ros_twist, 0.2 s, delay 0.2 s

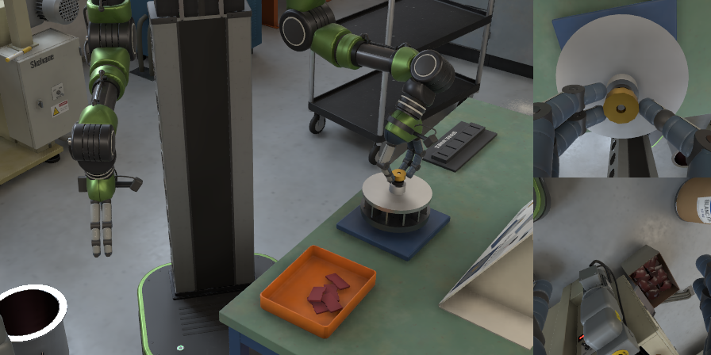R 398 -282 73, 27 -5 -96, 96 -9 27, 126, tips 0 -75 146, 12 74 147, -12 74 147. L 404 360 148, 0 1 -100, 41 -91 -1, 28, tips 0 23 144, 12 -22 146, -12 -21 146. Base. Camera 1739 -213 1084, -82 17 -55, 21 98 0

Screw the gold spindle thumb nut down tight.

right_twist: {linear: {x: 0.000, y: 0.000, z: 0.000}, angular: {x: 0.00, y: 0.00, z: 0.00}}
right_gripper: {position: 0.126}
right_thumb: {thumb_x: 0.000, thumb_y: 0.000, thumb_z: 0.000}
right_index: {index_x: 0.000, index_y: 0.000, index_z: 0.000}
right_middle: {middle_x: 0.000, middle_y: 0.000, middle_z: 0.000}
left_twist: {linear: {x: 0.001, y: 0.003, z: -0.001}, angular: {x: -0.01, y: -0.01, z: 1.59}}
left_gripper: {position: 0.028}
left_thumb: {thumb_x: 0.000, thumb_y: 0.000, thumb_z: 0.000}
left_index: {index_x: 0.000, index_y: 0.000, index_z: 0.000}
left_middle: {middle_x: 0.000, middle_y: -0.006, middle_z: 0.000}
cmd_vel: {linear: {x: 0.000, y: 0.000}, angular: {z: 0.00}}
